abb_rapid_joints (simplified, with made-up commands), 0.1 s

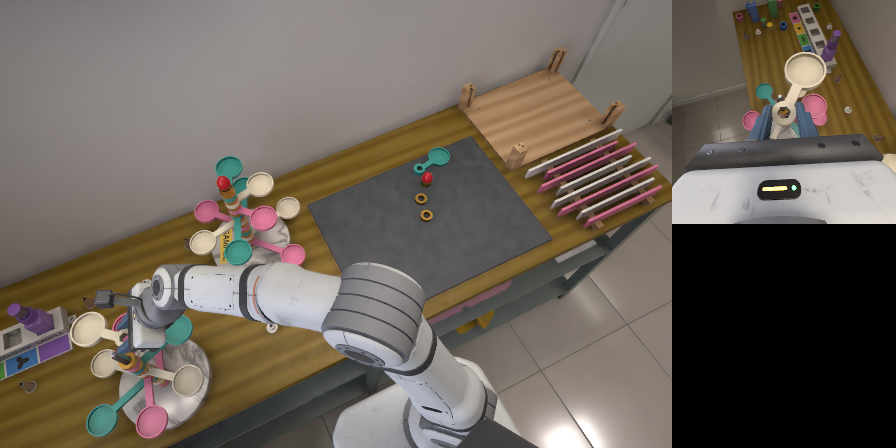R joints -45 18 108 59 27 98, 434 495 344, 14 69 -71, 98 -19 1, 33. Torso joints 611. Base. Camera 33 199 1193, 46 -17 -87, -42 -91 -5
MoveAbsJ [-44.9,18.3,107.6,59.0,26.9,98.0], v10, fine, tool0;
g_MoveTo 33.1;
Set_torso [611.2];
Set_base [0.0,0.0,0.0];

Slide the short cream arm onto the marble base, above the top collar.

MoveAbsJ [-47.2,21.8,103.3,58.5,25.9,100.3], v300, fine, tool0;
g_MoveTo 28.2;
